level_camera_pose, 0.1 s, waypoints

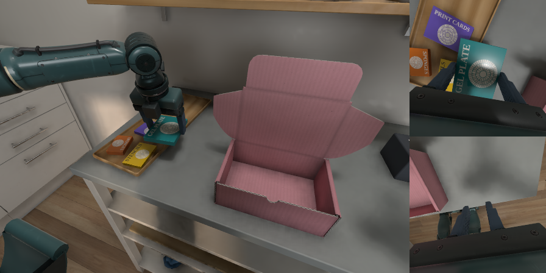R 349 253 153, 0 100 -1, 94 -1 -34, 32. L -105 304 432, 5 97 24, 97 0 -24, 84. Base. Head 22 38. Camera 1214, 0 62 79, 100 0 0
R587563288500600499594499466032 L474576358505597524597500476084 B500500500 E500500

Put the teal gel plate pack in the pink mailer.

R587563288500600500594500466032 L480571340506597523596500473082 E495499
